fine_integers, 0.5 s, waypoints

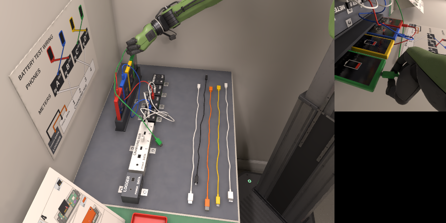R 342 -687 175, 61 -64 -47, 72 69 0, 0, tips 16 43 107, 19 53 109, 6 46 63, -10 43 55. Base. Camera 743 207 824, -38 -57 -73, -83 56 0
34180,-68677,17485,8211,19270,-4903,0,1642,4295,10690,1945,5309,10879,621,4577,6251,-997,4287,5550,0,0,0

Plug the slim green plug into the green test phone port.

34341,-69111,18052,8182,19267,-4875,0,1880,5370,10011,2103,4240,10181,627,4558,6275,-995,4290,5542,-5,-1,-3
